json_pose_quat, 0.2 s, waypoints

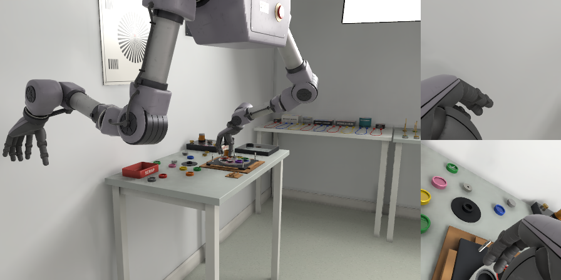R 352 -498 74, 0 0 -100, 97 -25 0, 42, tips 15 18 124, 23 75 126, 5 75 125, -11 40 63, -27 38 58. L 511 317 190, 0 0 -100, -100 0 0, 96, tips 15 12 123, 26 -105 124, 5 -106 125, -16 -106 122, -40 -102 103. Base. Camera -478 850 434, 55 -81 -19, -83 -56 0
{"right": {"position": [0.352, -0.498, 0.074], "rotation": [0.000, -0.789, -0.614, 0.001], "gripper": 0.042, "thumb": [0.015, 0.018, 0.124], "index": [0.023, 0.075, 0.126], "middle": [0.005, 0.075, 0.125], "ring": [-0.011, 0.040, 0.063], "little": [-0.027, 0.038, 0.058]}, "left": {"position": [0.511, 0.317, 0.190], "rotation": [0.000, -0.707, 0.707, 0.000], "gripper": 0.096, "thumb": [0.015, 0.012, 0.123], "index": [0.026, -0.105, 0.124], "middle": [0.005, -0.106, 0.125], "ring": [-0.016, -0.106, 0.122], "little": [-0.040, -0.102, 0.103]}, "base": [0.000, 0.000, 0.000]}

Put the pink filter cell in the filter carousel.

{"right": {"position": [0.407, -0.463, 0.072], "rotation": [0.000, -0.789, -0.615, 0.001], "ring": [-0.011, 0.040, 0.066], "little": [-0.027, 0.038, 0.059]}}
